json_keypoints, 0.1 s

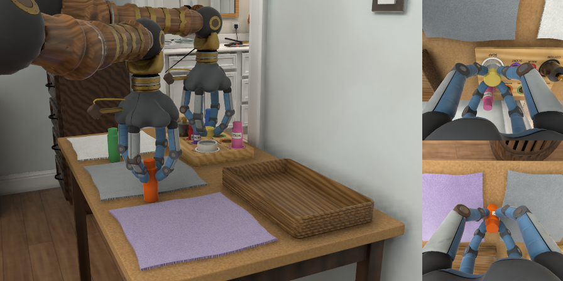R 437 -261 68, 0 0 -100, 70 71 0, 26, tips 0 -23 178, 22 0 179, -1 23 179, -24 0 178. L 671 -46 91, 0 0 -100, -71 70 0, 36, tips 0 28 179, 28 0 179, 0 -28 179, -28 0 179. Base. Camera 161 -1192 408, 40 88 -27, 91 -42 0
{"right": {"points": [437.4, -261.0, 187.7, 421.1, -277.3, 67.6, 453.7, -244.5, 67.7], "thumb": [0.0, -23.2, 178.1], "index": [22.2, -0.2, 178.5], "middle": [-0.6, 22.7, 178.8], "ring": [-23.6, 0.3, 178.4]}, "left": {"points": [670.7, -46.1, 210.9, 650.6, -26.2, 90.9, 690.5, -65.6, 90.8], "thumb": [0.0, 27.8, 179.2], "index": [27.8, 0.2, 178.6], "middle": [0.4, -27.9, 179.2], "ring": [-28.2, -0.1, 179.1]}, "base": [0.0, 0.0, 0.000]}

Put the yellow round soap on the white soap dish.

{"right": {"points": [437.3, -261.1, 187.8, 426.1, -272.4, 67.8, 448.5, -249.9, 67.8], "thumb": [0.0, -14.2, 173.5], "index": [7.4, 1.4, 170.6], "middle": [-0.4, 7.7, 170.7], "ring": [-8.8, 0.2, 170.6]}, "left": {"points": [670.2, -46.0, 200.8, 655.7, -31.6, 80.8, 685.2, -60.8, 80.9], "thumb": [0.0, 16.6, 174.0], "index": [14.6, 0.2, 172.1], "middle": [-0.6, -11.5, 171.4], "ring": [-13.9, 0.1, 172.1]}, "base": [0.0, -0.1, 0.000]}
